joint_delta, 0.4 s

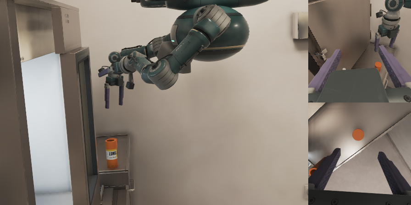R joints 47 48 -44 56 57 -79 -139, 397 -417 241, 9 -8 -99, -68 -73 0, 80. L joints 45 12 -69 100 19 -33 29, 389 -166 417, 50 -82 -27, -85 -52 0, 80. Torso joints 899. Camera 283 1620 605, -4 -98 -18, -100 5 -5

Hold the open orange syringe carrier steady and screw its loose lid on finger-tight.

R530540506572518428525500 L502501499501500499503500 T458
